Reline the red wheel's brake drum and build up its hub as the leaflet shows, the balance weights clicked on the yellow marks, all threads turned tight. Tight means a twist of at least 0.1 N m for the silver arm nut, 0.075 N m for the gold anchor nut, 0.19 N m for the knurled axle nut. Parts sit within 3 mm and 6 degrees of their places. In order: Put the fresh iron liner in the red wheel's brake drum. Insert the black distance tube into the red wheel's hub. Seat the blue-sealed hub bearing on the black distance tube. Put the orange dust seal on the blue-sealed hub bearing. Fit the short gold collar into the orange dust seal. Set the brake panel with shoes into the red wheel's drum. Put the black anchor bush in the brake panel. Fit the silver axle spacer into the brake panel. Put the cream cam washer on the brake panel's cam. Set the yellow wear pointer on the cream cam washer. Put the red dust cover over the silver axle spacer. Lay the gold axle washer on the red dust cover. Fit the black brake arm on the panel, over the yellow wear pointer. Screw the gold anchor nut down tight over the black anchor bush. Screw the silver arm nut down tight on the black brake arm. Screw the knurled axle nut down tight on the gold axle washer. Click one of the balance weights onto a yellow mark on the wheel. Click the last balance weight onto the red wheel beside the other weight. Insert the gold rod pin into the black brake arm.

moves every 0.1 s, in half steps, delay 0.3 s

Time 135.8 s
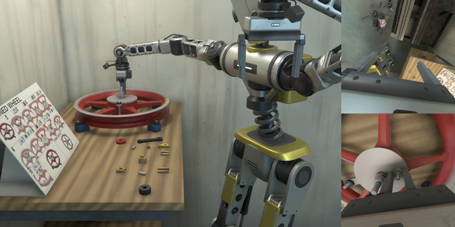C519 R440629696499600500501500600027e510565678 L556550454500600500400500497110e620528455

R500502500
R500502500500500500510
R500502500500500500506
hold
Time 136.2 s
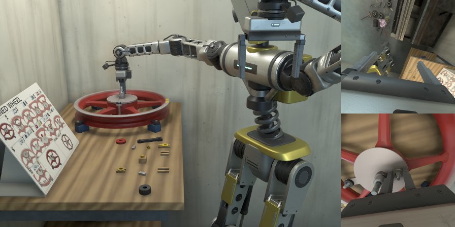C519 R440629696500600500501500600027e509565678 L556550454500600500400500497110e620528455

hold
hold
hold
R500480500
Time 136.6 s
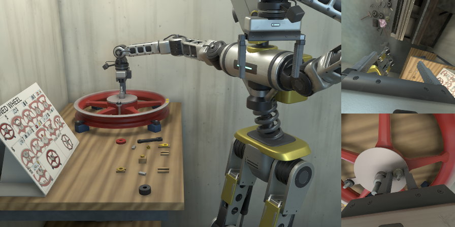C519 R440629696500600500501500600033e510565678 L556550454500600500400500497110e620528455

R500456500
R500426500
R501408496
R515422470
R532450441500500500507
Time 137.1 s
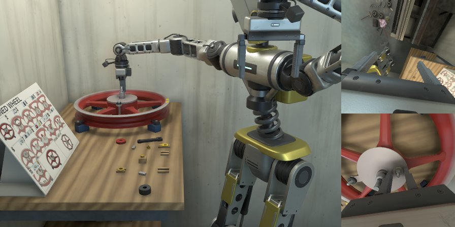C519 R440624696500600500501500600033e510564678 L556550455500600500400500497110e620528455

R545484420
R550514408
R554530404
R555534405e533484510
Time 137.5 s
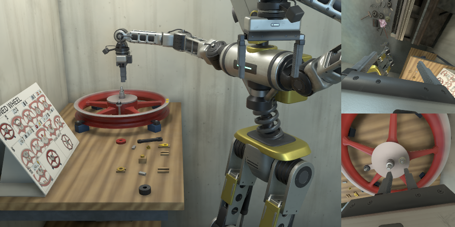C519 R443608689500600501501499600040e515559681 L556550454500600500400500497110e620528456

R554536407
R551536407
R551536407
R552536405
